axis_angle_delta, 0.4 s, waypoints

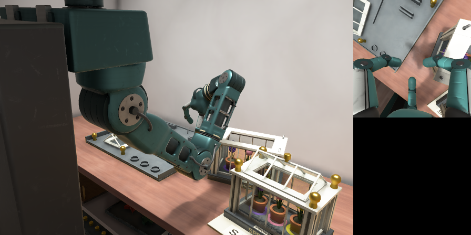R 546 110 182, 16 30 -94, 1 -95 -31, 50, tips 0 -34 138, 29 17 138, -29 17 137. Base. Camera -274 -434 573, 74 58 -34, 62 -78 2

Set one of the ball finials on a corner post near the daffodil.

position: 0.0 0.0 0.0; gripper: 13.9; thumb: 0.0 -4.4 1.5; index: 4.2 2.5 1.5; middle: -4.2 2.5 1.6
base: 0.0 0.0 0.0
